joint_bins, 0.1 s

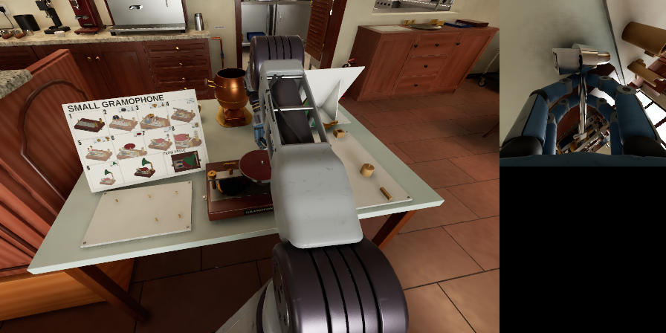R joints 34 64 60 -12 92 129, 766 -376 47, -59 14 -80, -77 -39 50, 6, tips 18 -10 146, 18 12 145, -18 10 145, -18 -12 146. Torso joints 339. Base. Head -41 42. Camera 299 136 568, 56 -48 -67, -65 -76 0

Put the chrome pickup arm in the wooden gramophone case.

128 123 127 128 133 126 0 128 128 128 128 128 128 128 128 128 128 128 128 128 128 128 128 128 128
